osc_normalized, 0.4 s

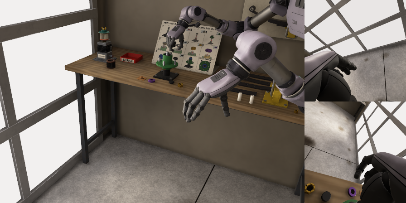R 519 -430 182, 1 0 -100, 81 59 1, 29, tips 15 16 109, 24 76 109, 5 43 74, -11 40 66, -27 38 59. L 593 425 255, 0 0 -100, -100 0 0, 96, tips 15 12 123, 26 -105 124, 5 -106 125, -16 -106 122, -40 -102 103. Base. Camera 846 1126 644, -12 -89 -44, -99 11 4

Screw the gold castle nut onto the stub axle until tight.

[0.000, 0.000, 0.000, 0.000, 0.000, 0.000, -0.83, -0.002, -0.164, 0.096, 0.012, 0.159, 0.097, 0.000, 0.319, 0.317, 0.000, 0.000, 0.000, 0.000, 0.000, 0.000, 0.000, 0.000, 0.000, 0.000, 0.000, 0.000, -1.00, 0.000, 0.000, 0.000, 0.000, 0.000, 0.000, 0.000, 0.000, 0.000, 0.000, 0.000, 0.000, 0.000, 0.000, 0.000, 0.000, 0.000, 0.000]
